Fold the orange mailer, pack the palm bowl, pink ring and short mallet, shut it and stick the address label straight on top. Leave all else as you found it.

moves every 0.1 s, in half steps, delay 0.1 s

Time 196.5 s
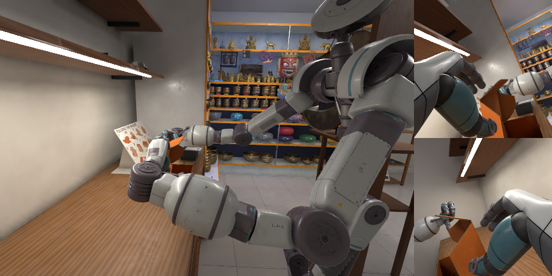C512 R453570515530541414433445450071t522512653i530603655m506604655e562562557 L460563438506550586520584450069t521486654i530397654m506398655e564579357

R506498471 L488506548505498496500
R504502478 L498506538
R503502483 L501504529
R500500483t499500500 L502502526
R501500484 L502504526
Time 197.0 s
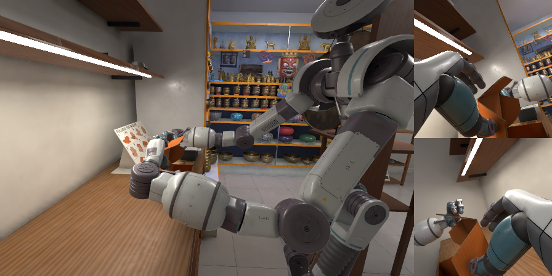C512 R454570508530541414433444450072t522512653i530603655m506604655e563565555 L458564449506548588523585452069t521487654i530397654m506398655e563580364

R501500484 L503504528
R503500483t499501501 L503504528
R503500483t500502501 L502504526
R501500487 L502502520t500500499
Rt501502500 L501502512
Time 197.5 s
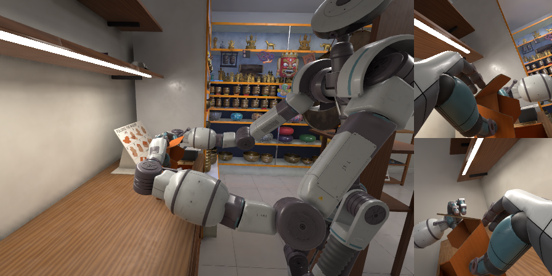C512 R454570504530541414434444450071t521512654i530603655m506604655e564566554 L459565456506548588523585452069t522487654i530397654m506398655e563581367

Rt501502499
Rt502501498
Rt502501498
R507502500499500506500 L507504500501500504500e507502493
R516506498501500514500t500498499 L519512499501500514500
